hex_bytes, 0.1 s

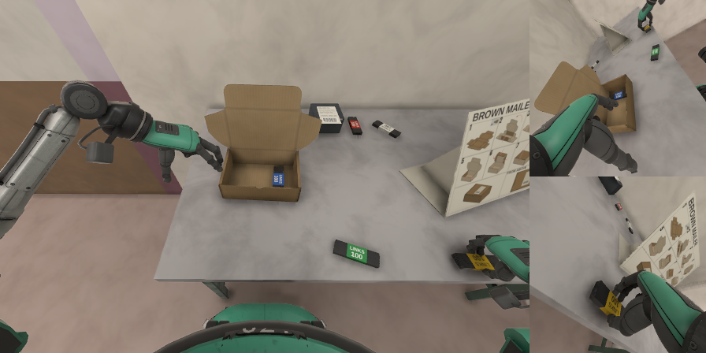R 537 512 142, 31 95 9, 3 -10 99, 29, tips 14 23 124, 24 68 126, 7 66 125, -10 40 62, -21 40 56. L -166 353 296, 0 100 0, -94 0 -34, 96, tips 15 12 123, 24 -106 124, 6 -107 125, -10 -40 66, -22 -39 60. Base. Head 0 46. Camera 1317, 0 78 62, 100 0 0

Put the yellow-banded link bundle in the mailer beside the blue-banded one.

83585072A7E880B7A1D9E7F87D281980780F8047FF81880C8017FF7EA800800800800800800800800800000800800800800800800800800800800800800800800800800800800800800
